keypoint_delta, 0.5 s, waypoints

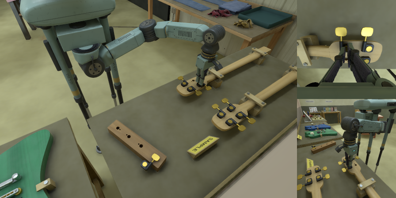R 270 557 657, 1 100 1, -85 1 -53, 5. Base. Camera 665, -1 73 69, 100 1 0

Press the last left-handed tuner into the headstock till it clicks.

R500523501496499496504499501 B500500500
